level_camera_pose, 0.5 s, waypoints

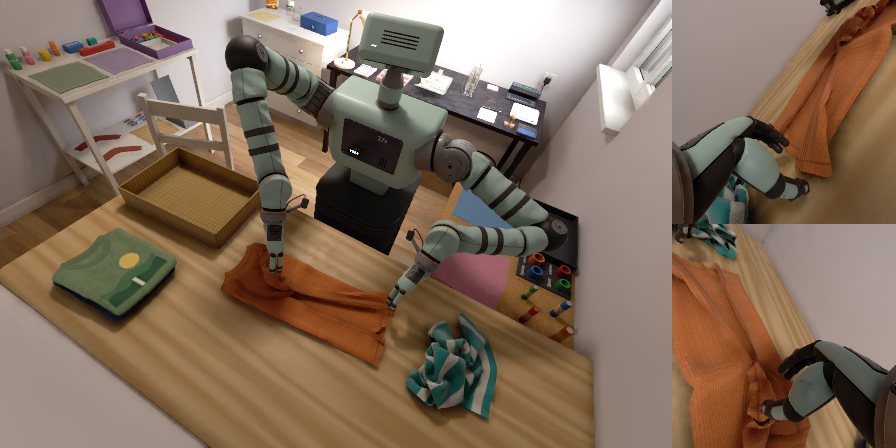R -67 706 473, 0 100 0, 4 0 -100, 40, tips 12 13 104, 18 65 105, 3 66 105. L 255 741 407, -6 100 -7, 64 9 77, 49, tips 13 -9 104, 18 -70 106, 3 -70 105. Base. Camera 794, 9 75 66, 99 -12 0
R483677368500600500504500400040t500500500i500500500m500500500 L564685352494600493564509577049t500500500i500500500m500500500 B500500500

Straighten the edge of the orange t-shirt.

R483674371500600500467500405044t500498500i500502500m500502500 L561685358484598486574521564059t500506500i500494500m500494500
